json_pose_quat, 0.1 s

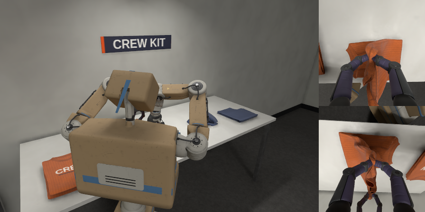R 350 -18 1019, 15 15 -98, -71 70 0, 0, tips 0 -5 146, 0 12 145. L 490 120 1018, 15 15 -98, 71 -70 0, 1, tips 0 5 146, 0 -12 145. Base. Camera -691 -273 1633, 91 19 -37, 20 -98 1
{"right": {"position": [0.350, -0.018, 1.019], "rotation": [0.097, -0.383, 0.918, 0.040], "gripper": 0.000, "thumb": [0.000, -0.005, 0.146], "index": [0.000, 0.012, 0.145]}, "left": {"position": [0.490, 0.120, 1.018], "rotation": [0.041, -0.917, -0.385, -0.098], "gripper": 0.001, "thumb": [0.000, 0.005, 0.146], "index": [0.000, -0.012, 0.145]}, "base": [0.000, 0.000, 0.000]}

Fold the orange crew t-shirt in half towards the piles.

{"right": {"position": [0.347, -0.015, 1.015], "thumb": [0.000, 0.022, 0.128], "index": [0.000, -0.027, 0.121]}, "left": {"position": [0.487, 0.123, 1.014], "gripper": 0.000, "thumb": [0.000, -0.022, 0.128], "index": [0.000, 0.026, 0.121]}}
